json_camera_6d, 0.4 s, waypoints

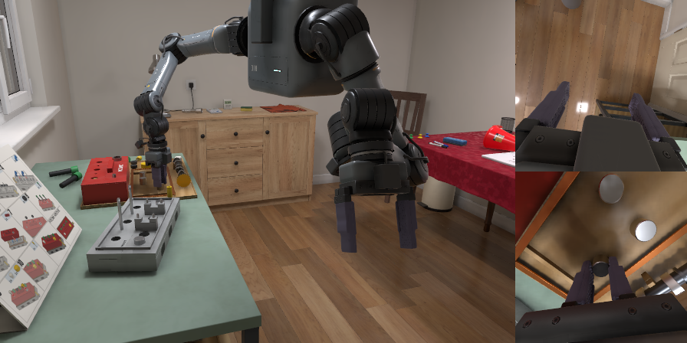R -356 39 1425, -1 95 31, 31 -29 90, 25. L 185 108 595, 4 99 -15, -95 0 -30, 94. Base. Camera 511, 1 -95 -31
{"right": {"position": [-0.356, 0.039, 1.425], "rotation": [-0.950, -0.104, 0.295, 0.312, -0.290, 0.905], "gripper": 0.025}, "left": {"position": [0.185, 0.108, 0.595], "rotation": [0.299, -0.154, -0.942, -0.953, -0.002, -0.302], "gripper": 0.094}, "base": [0.000, 0.000, 0.000]}

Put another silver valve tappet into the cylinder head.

{"right": {"position": [-0.356, 0.029, 1.421], "rotation": [-0.950, -0.104, 0.295, 0.312, -0.290, 0.905], "gripper": 0.018}, "left": {"position": [0.185, 0.108, 0.595], "rotation": [0.299, -0.154, -0.942, -0.953, -0.002, -0.302], "gripper": 0.094}, "base": [0.000, 0.000, 0.000]}
